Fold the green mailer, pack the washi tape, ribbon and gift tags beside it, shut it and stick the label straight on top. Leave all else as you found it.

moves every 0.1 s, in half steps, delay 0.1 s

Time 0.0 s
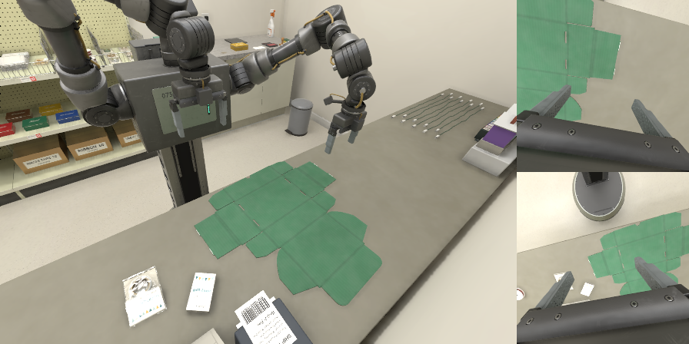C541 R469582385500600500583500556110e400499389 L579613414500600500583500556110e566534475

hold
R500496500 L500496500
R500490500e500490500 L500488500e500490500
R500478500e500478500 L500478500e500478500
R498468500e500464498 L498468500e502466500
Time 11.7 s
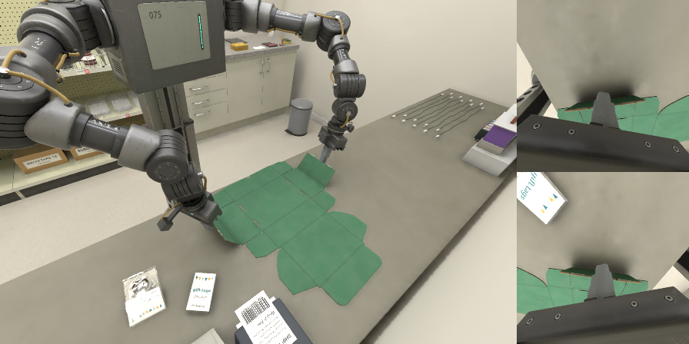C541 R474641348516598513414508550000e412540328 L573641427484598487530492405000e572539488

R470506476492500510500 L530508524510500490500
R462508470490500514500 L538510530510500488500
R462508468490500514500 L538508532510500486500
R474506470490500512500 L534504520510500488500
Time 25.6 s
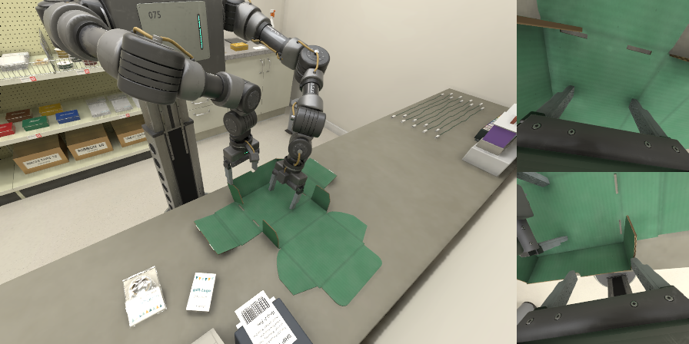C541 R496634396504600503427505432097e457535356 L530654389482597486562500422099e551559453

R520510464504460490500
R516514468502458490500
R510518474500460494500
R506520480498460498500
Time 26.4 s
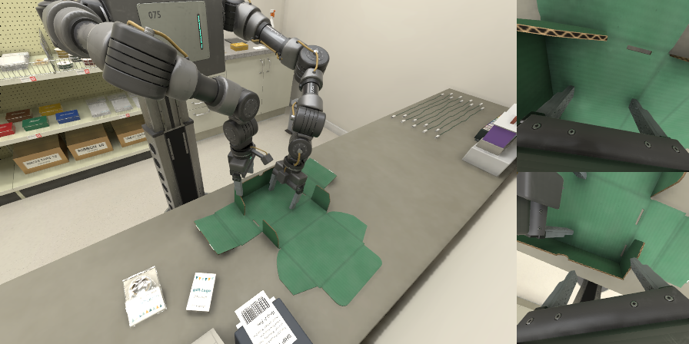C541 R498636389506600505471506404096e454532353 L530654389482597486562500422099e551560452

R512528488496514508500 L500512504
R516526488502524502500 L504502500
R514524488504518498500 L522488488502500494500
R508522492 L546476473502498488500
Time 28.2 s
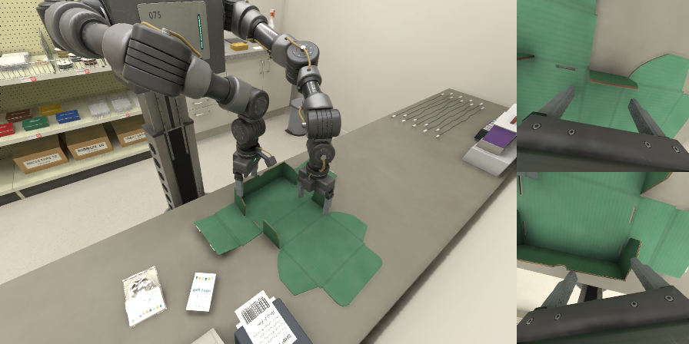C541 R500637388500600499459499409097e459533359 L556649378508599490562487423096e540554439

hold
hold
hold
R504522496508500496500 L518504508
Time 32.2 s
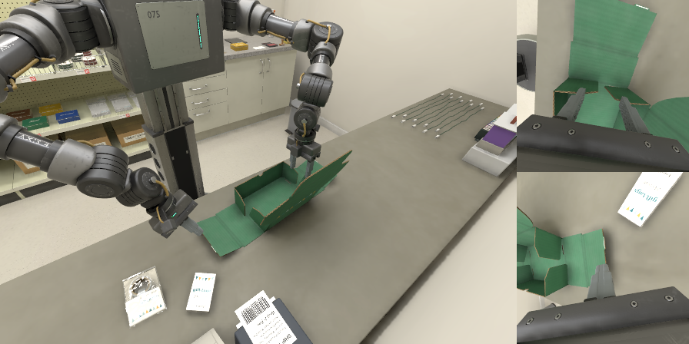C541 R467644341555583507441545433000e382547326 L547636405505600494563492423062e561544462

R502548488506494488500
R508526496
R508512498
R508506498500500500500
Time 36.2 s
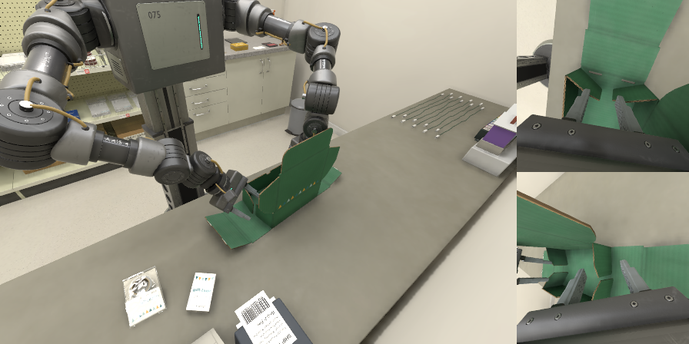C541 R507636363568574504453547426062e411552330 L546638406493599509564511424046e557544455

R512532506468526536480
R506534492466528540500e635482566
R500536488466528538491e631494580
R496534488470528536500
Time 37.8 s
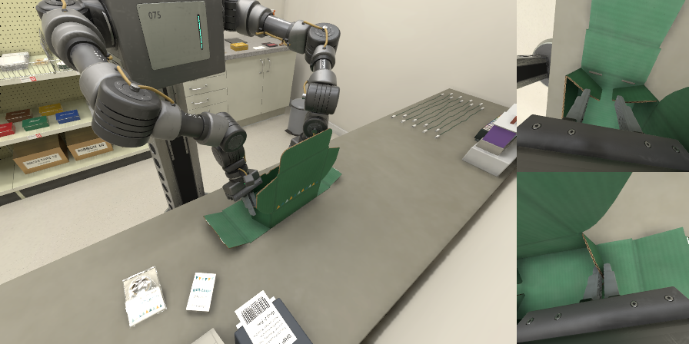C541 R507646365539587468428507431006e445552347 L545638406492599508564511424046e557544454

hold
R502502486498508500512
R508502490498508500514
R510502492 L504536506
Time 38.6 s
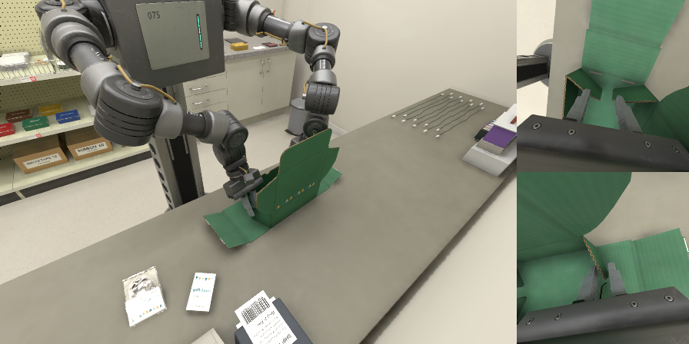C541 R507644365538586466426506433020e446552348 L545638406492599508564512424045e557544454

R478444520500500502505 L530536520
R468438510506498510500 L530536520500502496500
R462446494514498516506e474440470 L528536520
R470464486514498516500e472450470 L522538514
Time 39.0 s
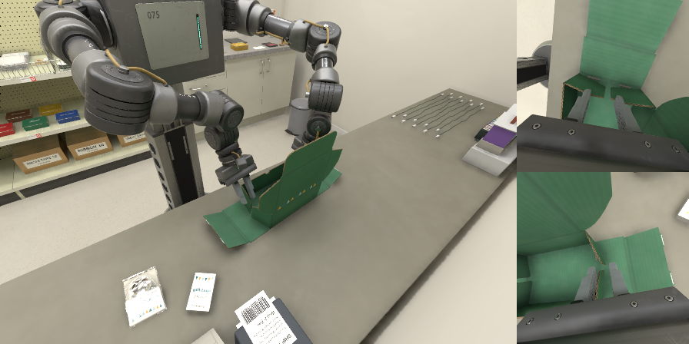C541 R500632368535588469426506433026e445545346 L548638408493599507563510423043e558543457

R480480484512498512500e474472480 L518540508
R492494488508500508500 L512540504502500500500
hold
R508504496 L510540502
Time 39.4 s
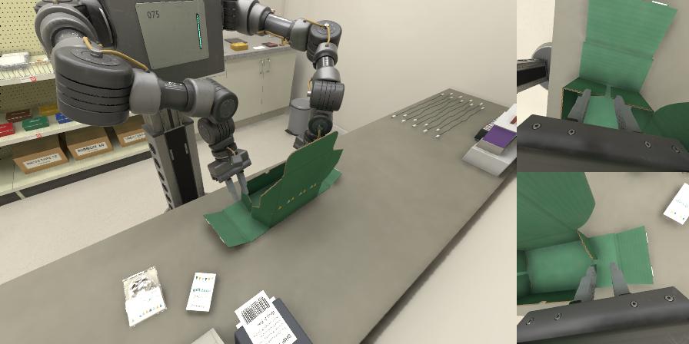C541 R495628366530592476426506432026e440538341 L550638410493599507563510423043e559543458

hold
hold
hold
R508506494
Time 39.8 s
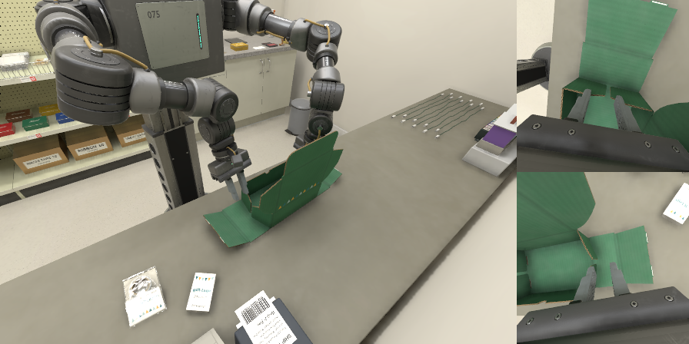C541 R495627366529592475426506433026e440538341 L550638410493599507563510423043e559543458

R510508494
R512510494
hold
R510506494
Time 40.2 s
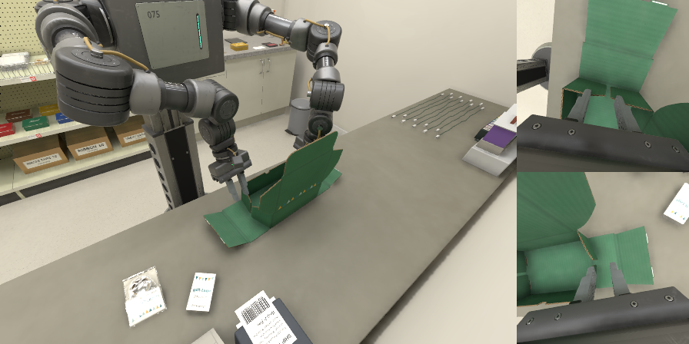C541 R496628366529592475426506433026e440538341 L550638410493599507563510423043e559543458

hold
hold
R510508492500500500483
R522522478498502492500
R534538464496502484474
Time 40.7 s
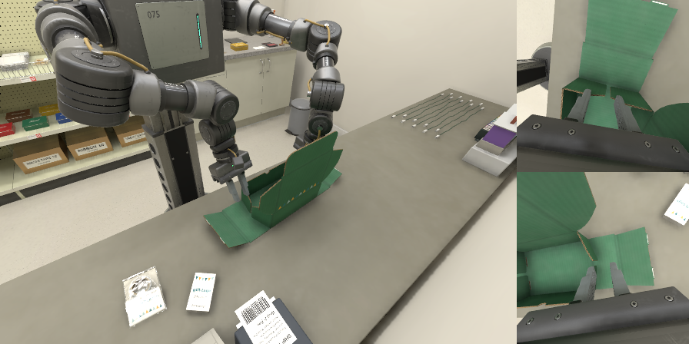C541 R497629364532591475426507433018e439540341 L550638410493600507563510423043e559543458

R534558466496500482500
R532568474496496482500
R536558494498496486500
R546536513498496490500
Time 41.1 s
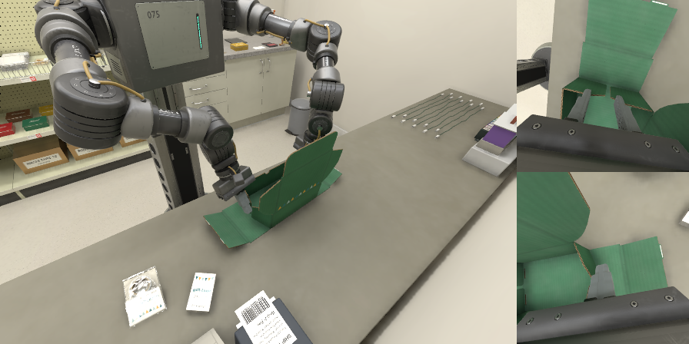C541 R502639360542587472428513432000e435548340 L550638409493599508563510423043e559543458

R556518531
R556510537
R542506525
R520504508
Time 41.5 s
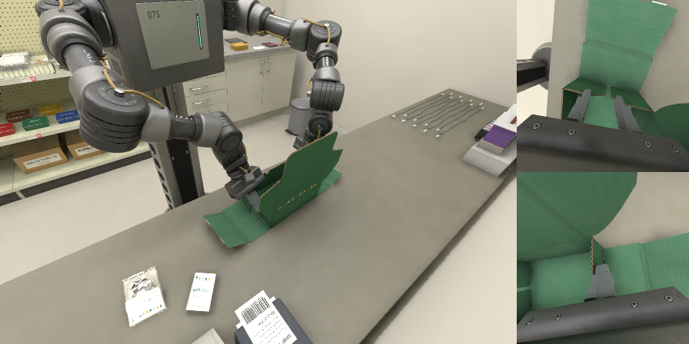C541 R511642366545585472429515431000e440553344 L550638410493599507563510423043e559543458

R490500486504500500500e484488484
R464494468508498500500
R435488453514494500500
R417486445520492500500
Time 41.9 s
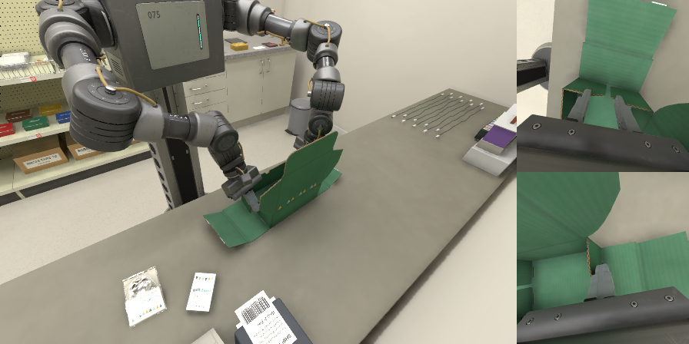C541 R506640364545586475430517431000e438552342 L550638410493599507563510423043e559543458

R407488439522492498500
R409494437524492496500
R409502437528492496500e348488462
R415514441528490494500e358496478
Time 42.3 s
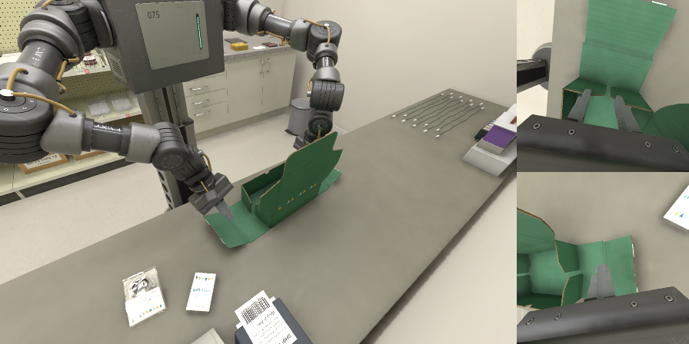C541 R486637352548587492434530431000e410548329 L550638410493599508563510423043e559543458

R437542451524490488500
R462568464518490484500
R486566476512492484500
R500548486506496488500
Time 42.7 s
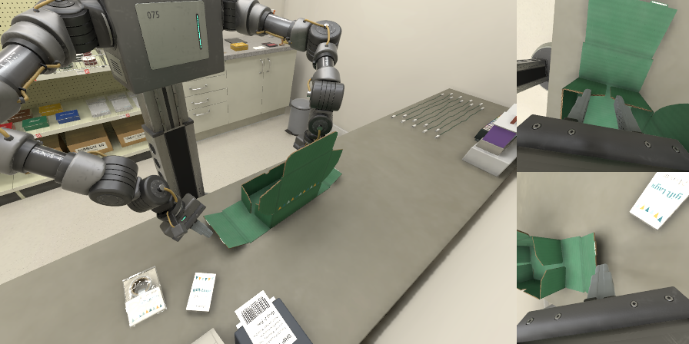C541 R473646343556582508443546432000e386552327 L550638410493600508563510423043e559543458

R506528494
R508514498502500500500
hold
hold
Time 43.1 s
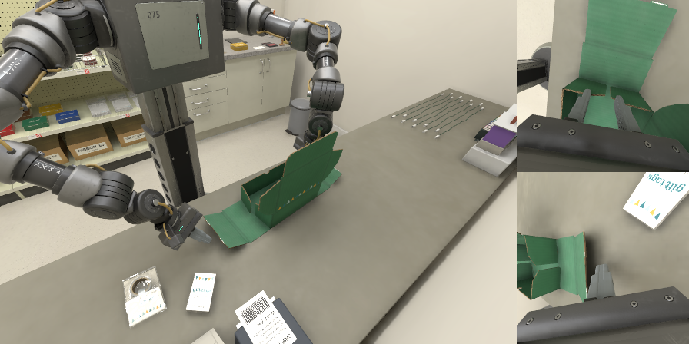C541 R473650343560580511446550432000e383557328 L550638410493600507563510423043e559543458

hold
hold
hold
R508504498
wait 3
R522506508502498498500
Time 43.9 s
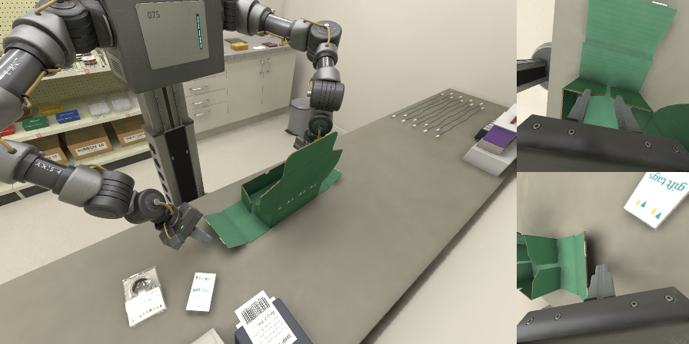C541 R473650343559580511446550432000e383557328 L550638410493600507563510423043e559543458

R536504520
R542494525504498496500
R544480525506498496510
R542470521
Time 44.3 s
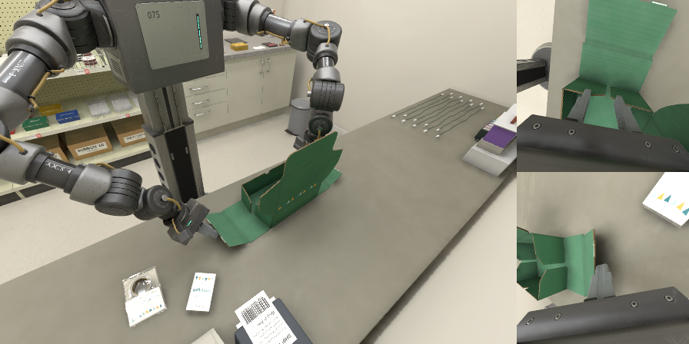C541 R479649347562578513448552433000e386558328 L550638410493599507563510423043e559543458

R542462519502498498522e526476494
R546462519e530480496
R550466521498500498521e532484498
R552470519496500498500
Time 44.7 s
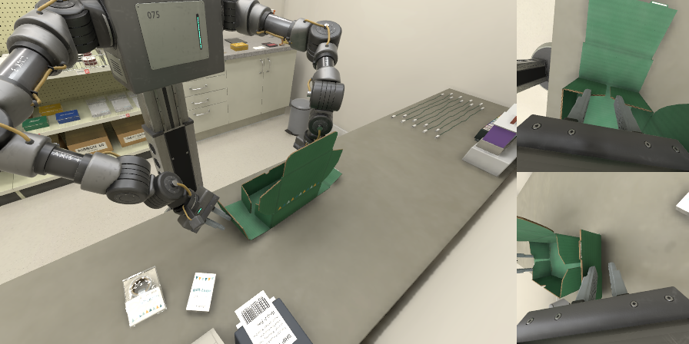C541 R487639353563576514450554432036e393554327 L550638410493599508563510423043e559543458

R552474517496500498517
R554476511496500494500
R554482509498500492500
R538492504498500496500
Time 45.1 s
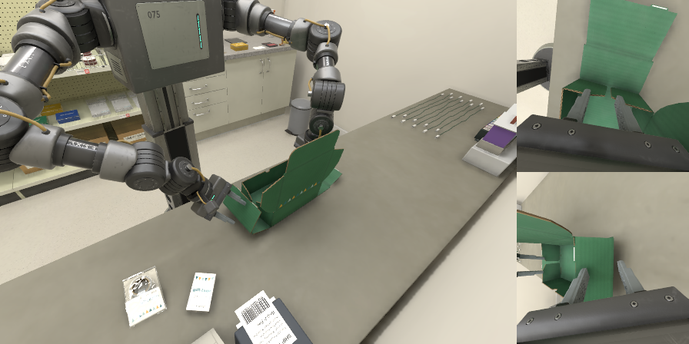C541 R495634357565575512452553431053e398553328 L551637410493599508563511423044e559543458

hold
hold
hold
hold
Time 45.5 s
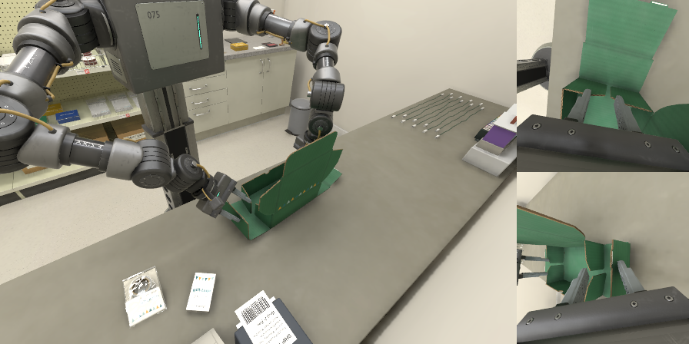C541 R498633357566574511452553430053e400553328 L550638410493599508563510423043e559543458

hold
hold
R508508496
hold
hold
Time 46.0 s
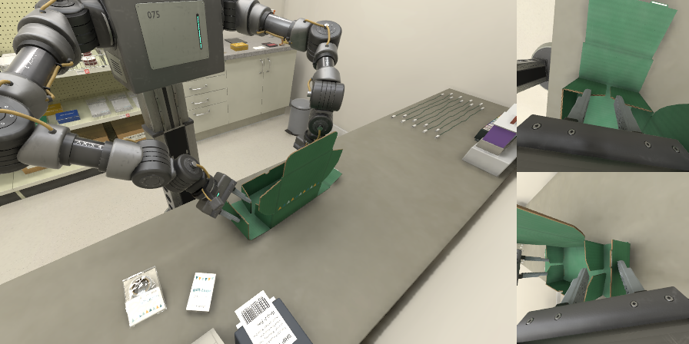C541 R498633357566574511452553430053e400553328 L550638410493599508563510423043e559543458

hold
R496504488500500504500
R480502478500502508490
R456500463498504512500
R439500453498506518469
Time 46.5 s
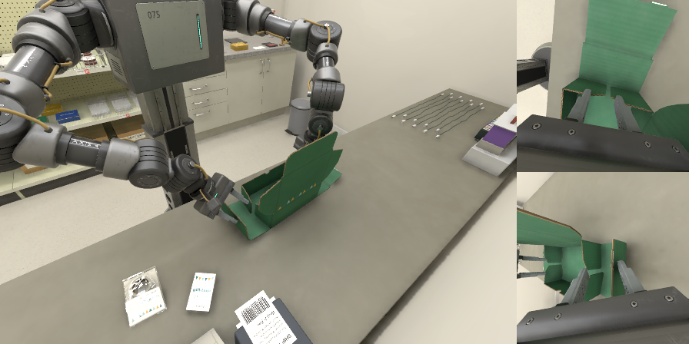C541 R495633356565576510451552430053e399552327 L550638410493599508563510423043e559543458

R433508451502506520500
R440520459508504522463e472476494
R452540471516502522500e488492498
R466558480524500520500e500512502
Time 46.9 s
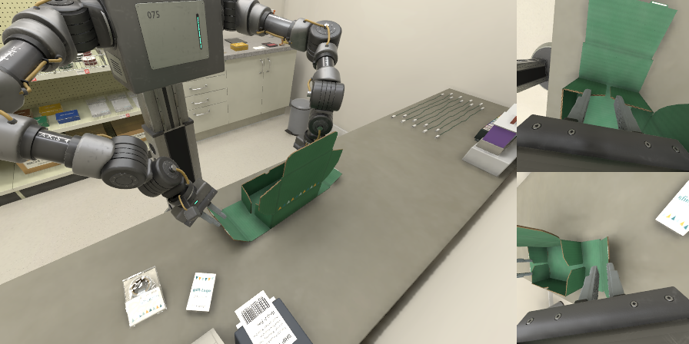C541 R481634347555583509442546433009e390547326 L550638410493600507563510423043e559543458

R482584496530498516500e518538508
R500598510532498512500e534554514
R526576524522498508500
R548542533510500504500
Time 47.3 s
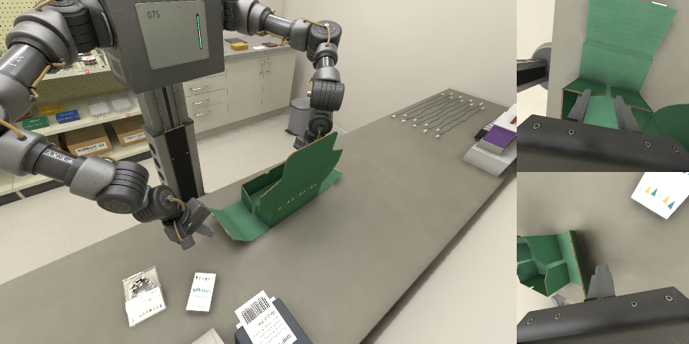C541 R475648346546585526437551442000e393553327 L550638410493600507563510423043e559543458

R558514537502500502500
R554506535
R540504524
R524506510
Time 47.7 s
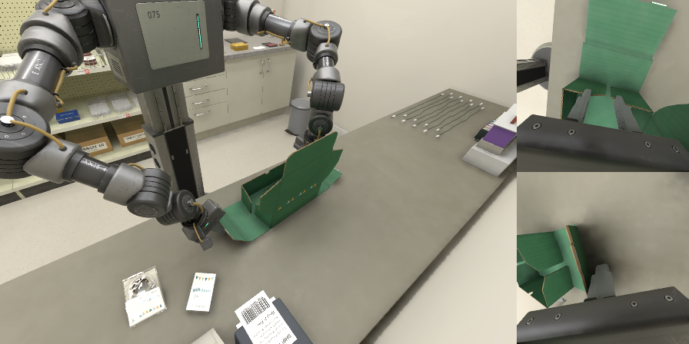C541 R484653354544585530437553444000e403558330 L550638410493600507563510423043e559543458

R512504500
hold
hold
hold
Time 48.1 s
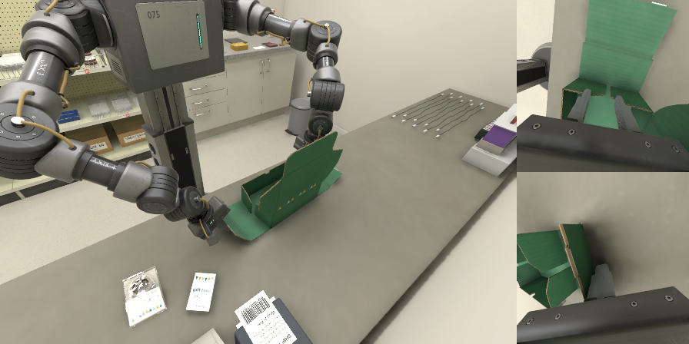C541 R486653356544585530436553444000e405559330 L550638410493600507563510423043e559543458

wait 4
R514504502
R520504508
R520500508500500500500
R518494504498500498500
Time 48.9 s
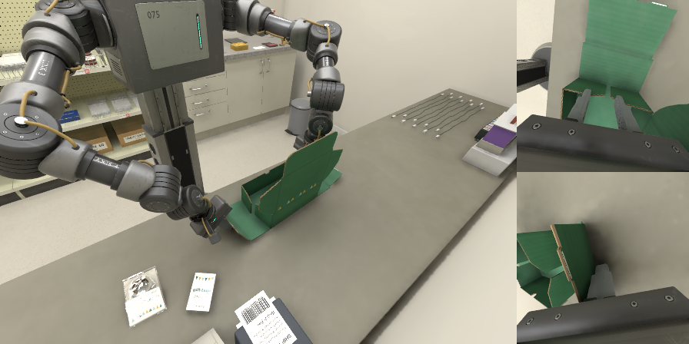C541 R488653358544585530437553444000e406559331 L550638410493600508563510423043e559543458

R518482504494500492500
R524468506490500486500
R532462510488498482500 L508540500
R540462512490498478512
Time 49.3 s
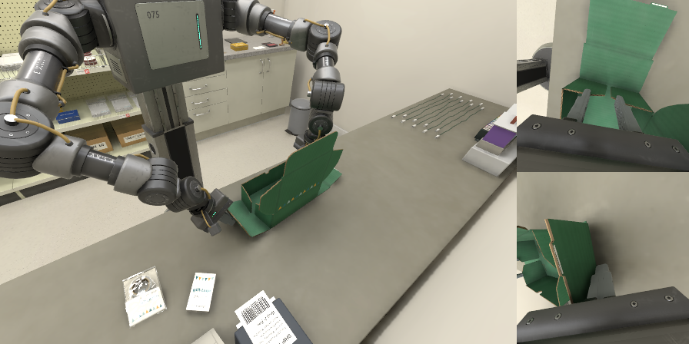C541 R489648359550583525440554441000e405558330 L550637410493599508563511423045e559543458

R546468511490496476500e492500498
R542480505492496476500e492506500
R530490502494498484500
R516500498
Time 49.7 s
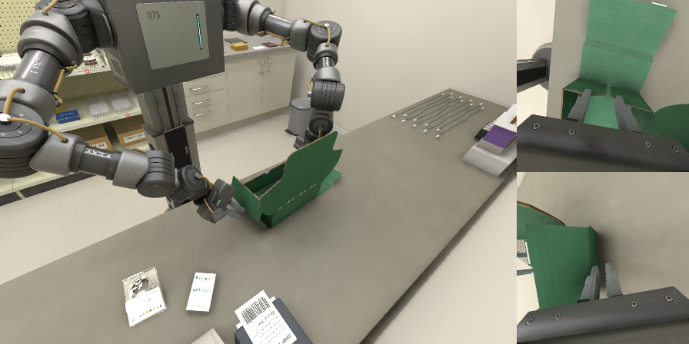C541 R496641361562576520450558436012e402557329 L550638410493599508563510423043e559543458

hold
hold
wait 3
R524502498502496488512
R540498500500492478532
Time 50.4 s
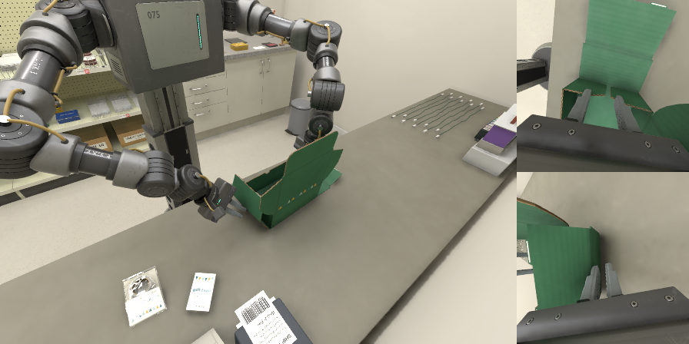C541 R497641361563575520451558435012e402558329 L550638410493599508563510423043e559543458

R544496497500492474500
R544492497500492478538
R546488497492500490500
R550482503484506504510
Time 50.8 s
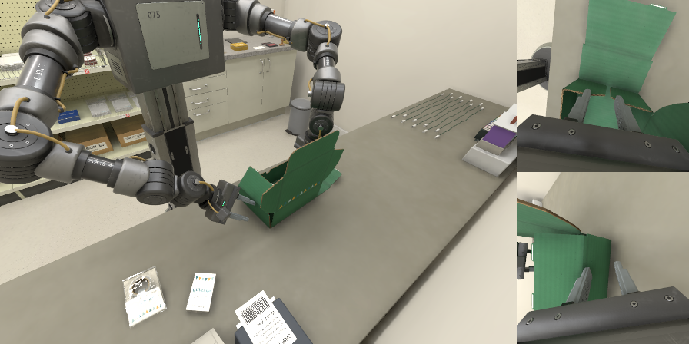C541 R503639362573564523465565433049e401563331 L551638410494599508563510423043e559543458

R546486509480512514500
R544496517478514518500
R542510533478514518500
R541520544478514516495
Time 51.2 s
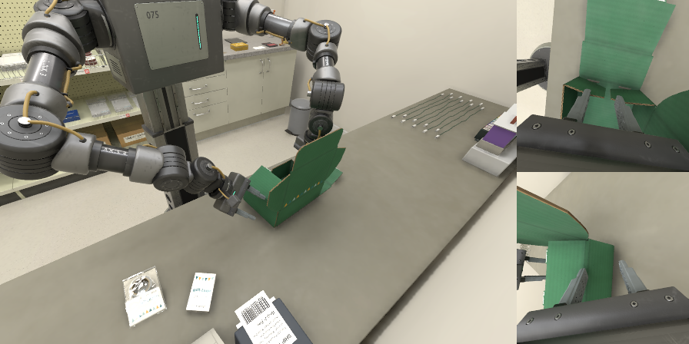C541 R510635362571570509456553427057e410559332 L551637409494600507563509423044e559543458

R532526538474518526500 L504538504
R522532524470524536485
R508546506469528542500
R498564492469528542490 L502534502
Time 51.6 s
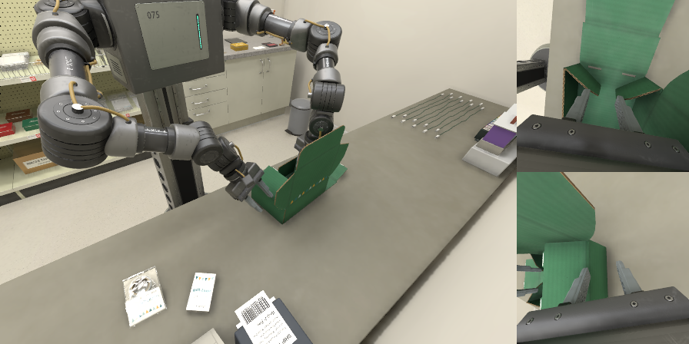C541 R515636368559580487440532427043e430556339 L551638410494600508563510423046e559543458

R494576486469528544500e619522601 L504534500
R512510492502498500500e496500498 L512510492
R514512488508494496500
hold
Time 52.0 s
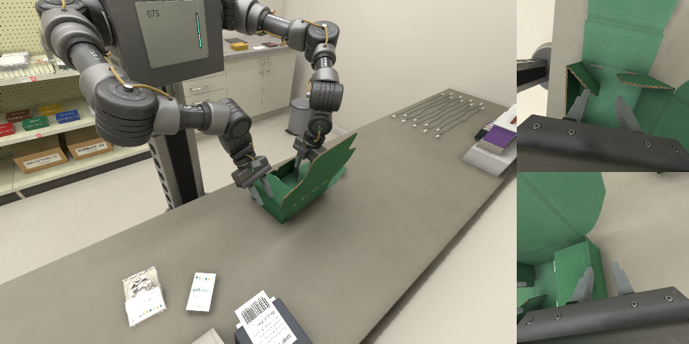C541 R515635370545584469427515433033e444554348 L550638410493599508563511423046e558543457

hold
hold
R494496506 L498496506
hold
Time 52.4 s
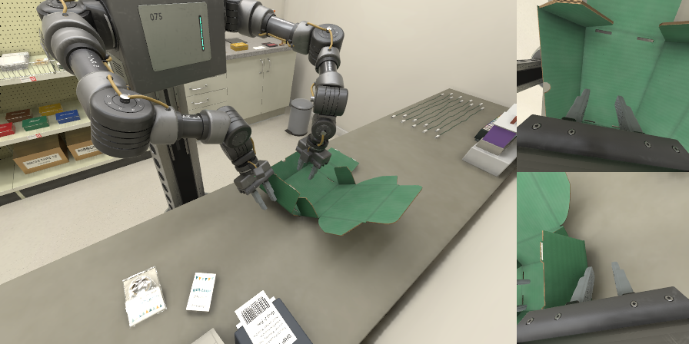C541 R518637368548584473430518431033e442555346 L552640408493599509563511423046e559544457

hold
hold
hold
R500500504
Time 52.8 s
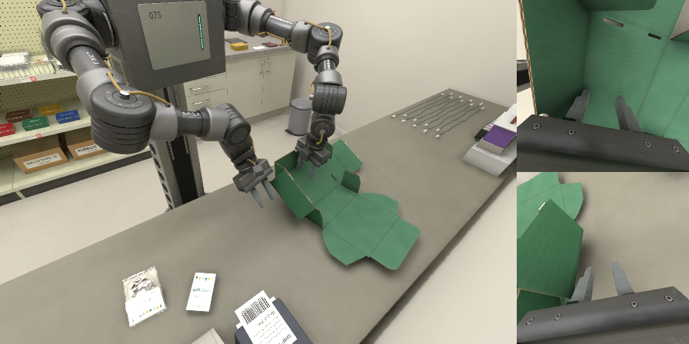C541 R517637368547584473429518431033e442554346 L552639408493599508563511423046e559543457

R496498504 L500500504498500500505
R484494498 L506504502496500502500
R470488494502500502505 L514512498492498504518
R454482505506500510500 L526522492484494506500
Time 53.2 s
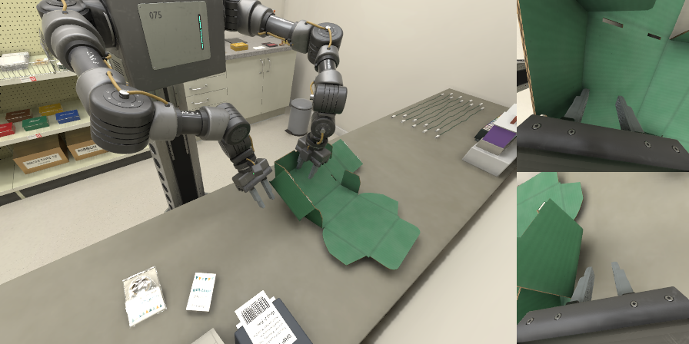C541 R515636368547584473429517431033e441554345 L552640409493599507563510423051e559544458

R442476519510498520509 L536530490476492510515
R438472535514496528500 L544534491472492512500
R441472545516496534509e522446504 L542538493472492510518
R439476553518498536500e534432514 L528542496482496506500
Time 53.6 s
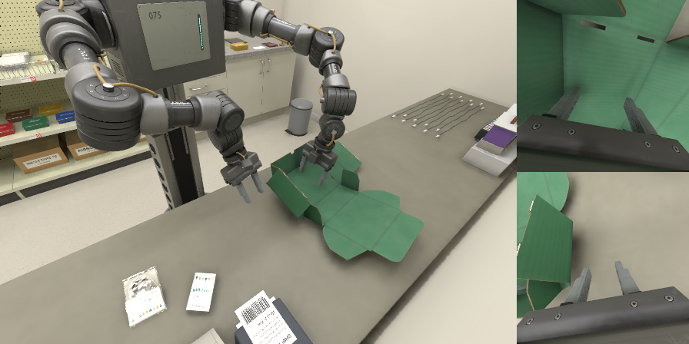C541 R503631373535592481429513431051e441546343 L560646407485598490567502425086e564551469

R437480561518498534521e538424520 L510542498492498502506
R431486573516500532500e544428529 L500536500
R429492585512502528525e548448535 L498526502
R433494593512502526500e544474537 L500516504
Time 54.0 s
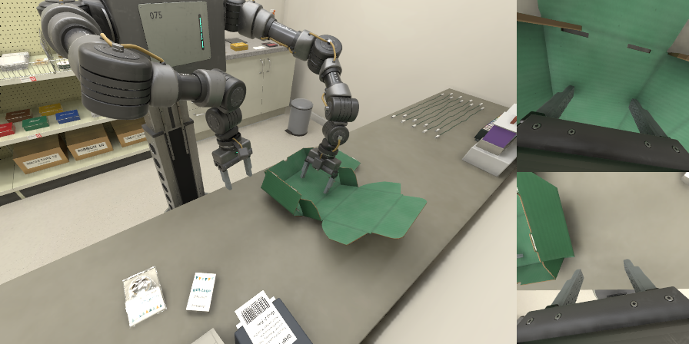C541 R490627386514599492427504432081e449532348 L563654406484597484568499427099e563555470

R441498587510502522510e538484536 L498514504
R459500562508500518500e530488530 L492514500e498506500
R474502538506500512500 L484514496
R488500518 L468514486
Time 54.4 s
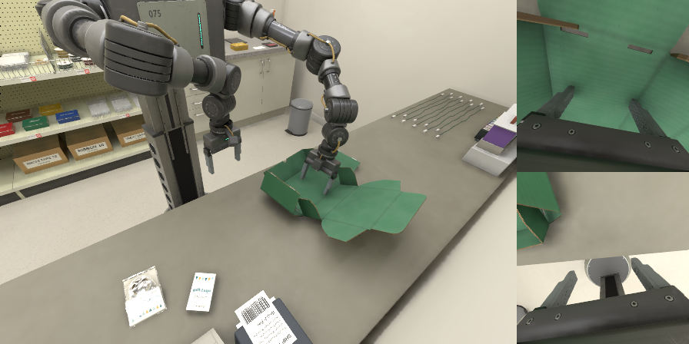C541 R479626401500600498426498433098e455530354 L562654406484597484568499426099e563555469

R496498506 L456514477
L448514471
L442514469498500500500
L444514469
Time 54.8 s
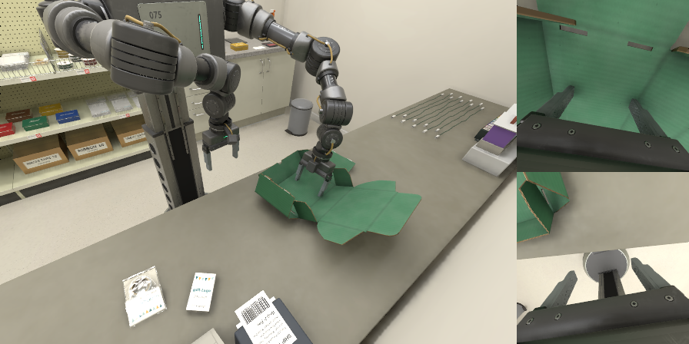C541 R478626403499600499426498433098e456530355 L556654403484597485568500426099e561556467

L444514469
L444514469
L442514469
L442514469
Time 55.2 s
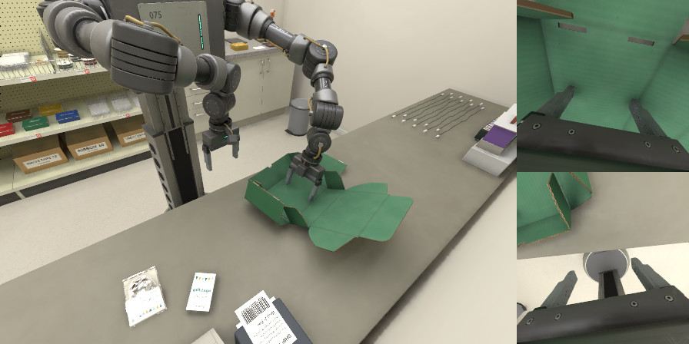C541 R478626403499600499426498433098e456530355 L546654397484598485567500426099e558557461

L442514469
L442514469
L442514469
L444514471
